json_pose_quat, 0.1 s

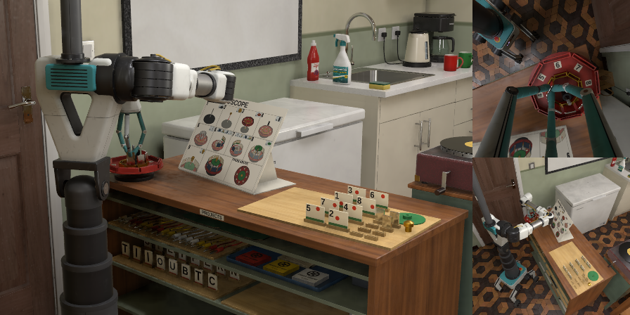R 527 69 917, 1 1 -100, 98 18 1, 0, tips 0 -8 199, 4 3 199, -5 3 199. Base. Camera -1827 -902 1543, 94 24 -25, 24 -97 0
{"arm": {"position": [0.527, 0.069, 0.917], "rotation": [0.002, 0.640, 0.768, 0.006], "gripper": 0.000, "thumb": [0.000, -0.008, 0.199], "index": [0.004, 0.003, 0.199], "middle": [-0.005, 0.003, 0.199]}, "base": [0.000, 0.000, 0.000]}

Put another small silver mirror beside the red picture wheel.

{"arm": {"position": [0.527, 0.069, 0.910], "gripper": 0.004, "thumb": [0.001, 0.006, 0.194], "index": [-0.008, -0.008, 0.193], "middle": [0.004, -0.006, 0.194]}}
